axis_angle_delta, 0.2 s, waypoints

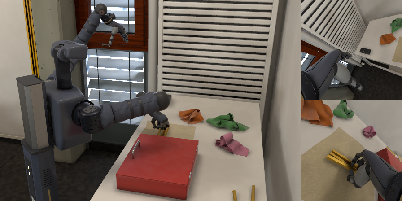R 562 -108 822, 0 0 -100, 61 -79 0, 3, tips 17 33 107, 20 56 108, 6 45 63, -10 43 56, -22 42 51. L 543 281 1270, 0 0 -100, -100 0 0, 96, tips 15 12 123, 21 -106 124, 4 -106 125, -13 -107 122, -28 -104 102. Base. Camera -597 -1512 1747, 57 73 -38, 79 -61 0

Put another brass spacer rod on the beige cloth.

right position: 0.1 0.0 -0.1; rotation: 0.03 -0.24 0.97 0.4; gripper: 0.0; thumb: 0.0 0.2 -0.2; index: 0.0 -0.7 -0.4; middle: 0.0 0.0 0.0; ring: 0.0 0.0 0.0; little: 0.1 -0.2 0.1
left position: -0.1 0.0 0.0
base: 0.0 0.0 0.1
